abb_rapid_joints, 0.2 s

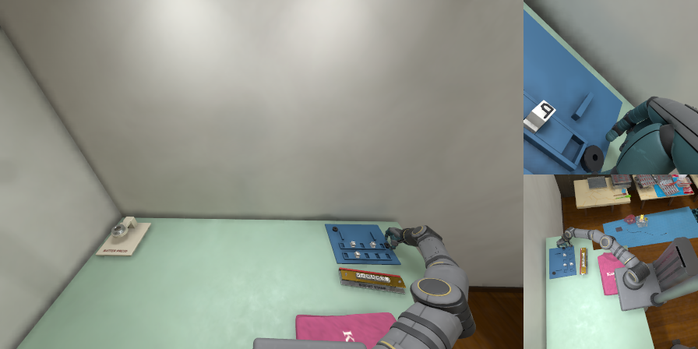R joints 63 85 50 40 -31 38 -39, 552 -396 834, 0 0 -100, 99 -11 0, 26, tips 13 12 105, 12 65 105, 6 36 62. Torso joints 588. Base. Camera 27 160 1577, 81 3 -58, 3 -100 0
MoveAbsJ [62.6,85.0,50.1,40.3,-30.7,37.7,-38.9], vmax, fine, tool0;
g_MoveTo 26.5;
Set_thumb [12.7,11.8,104.6];
Set_index [12.4,65.4,105.4];
Set_middle [5.6,36.4,62.3];
Set_torso [588.4];
Set_base [0.0,0.0,0.0];

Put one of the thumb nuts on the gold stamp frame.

MoveAbsJ [62.0,86.8,50.1,38.5,-30.6,37.4,-40.0], vmax, fine, tool0;
g_MoveTo 20.3;
Set_thumb [12.6,16.2,104.6];
Set_index [12.4,60.1,105.4];
Set_middle [5.6,36.6,61.7];
Set_base [0.0,0.1,0.0];
